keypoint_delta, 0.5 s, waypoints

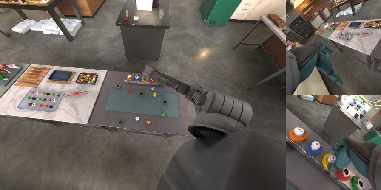R 19 737 591, 0 100 0, -6 0 100, 41, tips 15 19 125, 24 75 126, 6 75 126, -10 40 66. L -487 381 -119, 0 100 0, 86 0 -50, 96, tips 15 12 123, 21 -106 124, 4 -106 125, -12 -107 122. Base. Head -60 62. Camera 819, 0 88 47, 100 0 0

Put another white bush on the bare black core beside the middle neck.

R492467451506501495492501503t500500500i500500500m500500500r500500500 B500500500 E500500
